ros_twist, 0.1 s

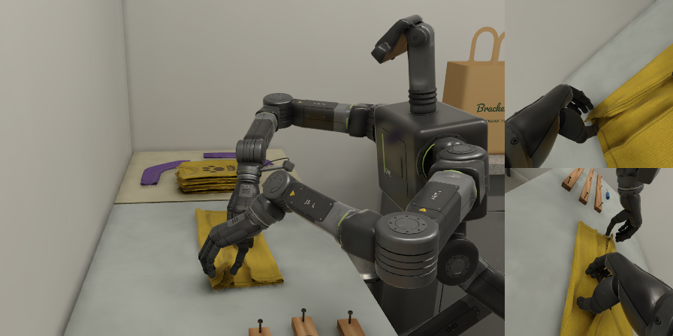R 467 -13 18, 0 0 -100, 26 97 0, 49, tips 15 15 125, 21 79 126, 4 79 126, -13 79 122, -27 82 109. L 549 180 41, 12 0 -99, -99 4 -12, 31, tips 15 -24 124, 21 -70 126, 4 -70 125, -13 -70 122, -28 -72 109. Base. Camera 607 1147 587, -12 -94 -31, -99 12 1

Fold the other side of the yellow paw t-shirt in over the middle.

right_twist: {linear: {x: 0.000, y: 0.000, z: 0.000}, angular: {x: 0.00, y: 0.00, z: 0.00}}
right_gripper: {position: 0.050}
right_thumb: {thumb_x: 0.000, thumb_y: 0.000, thumb_z: 0.000}
right_index: {index_x: 0.000, index_y: 0.000, index_z: 0.000}
right_middle: {middle_x: 0.000, middle_y: 0.000, middle_z: 0.000}
right_ring: {ring_x: 0.000, ring_y: 0.000, ring_z: 0.000}
right_little: {little_x: 0.000, little_y: 0.000, little_z: 0.000}
left_twist: {linear: {x: 0.001, y: 0.013, z: 0.026}, angular: {x: 0.05, y: 0.13, z: -0.31}}
left_gripper: {position: 0.038}
left_thumb: {thumb_x: 0.000, thumb_y: 0.022, thumb_z: 0.000}
left_index: {index_x: 0.000, index_y: -0.012, index_z: 0.000}
left_middle: {middle_x: 0.000, middle_y: -0.023, middle_z: 0.001}
left_ring: {ring_x: 0.000, ring_y: -0.012, ring_z: 0.000}
left_little: {little_x: 0.000, little_y: -0.023, little_z: 0.000}
cmd_vel: {linear: {x: 0.000, y: 0.000}, angular: {z: 0.00}}
